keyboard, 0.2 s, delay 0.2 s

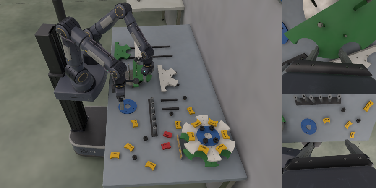R -121 942 817, 0 100 0, 11 0 -99, 110. L 32 1129 1192, -1 100 0, 46 0 89, 66. Base. Camera 2036, -1 74 67, 100 1 0

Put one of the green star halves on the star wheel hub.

L> f9 x11
